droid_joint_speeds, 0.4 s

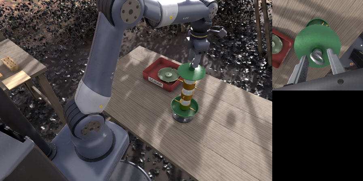R joints 31 35 67 0 79 -154, 494 -262 382, 0 0 -100, -84 -55 0, 42. Torso joints 552. Base. Camera -187 -341 881, 61 34 -71, 43 -90 -6

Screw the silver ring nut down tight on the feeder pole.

[0.00, 0.00, -0.01, 0.00, 0.01, -0.35, 1.00, 0.000, 0.000, 0.000, 0.000]
